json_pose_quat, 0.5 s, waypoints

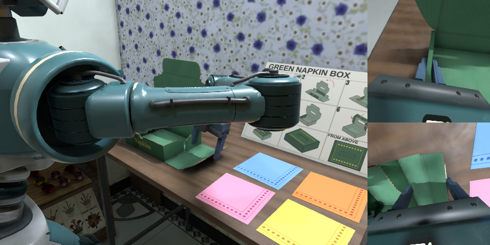R 454 -160 43, 0 21 -98, -2 -98 -21, 83. L 457 130 33, 76 6 -64, -4 -99 -14, 14. Base. Camera -129 -625 421, 67 64 -37, 69 -73 -1
{"right": {"position": [0.454, -0.160, 0.043], "rotation": [0.104, -0.995, 0.012, 0.000], "gripper": 0.083}, "left": {"position": [0.457, 0.130, 0.033], "rotation": [0.053, -0.906, 0.048, -0.418], "gripper": 0.014}, "base": [0.000, 0.000, 0.000]}

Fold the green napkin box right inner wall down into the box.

{"right": {"position": [0.455, -0.145, 0.051], "rotation": [0.084, -0.996, 0.011, 0.000], "gripper": 0.052}, "left": {"position": [0.458, 0.132, 0.022], "rotation": [0.061, -0.900, 0.049, -0.429], "gripper": 0.010}}
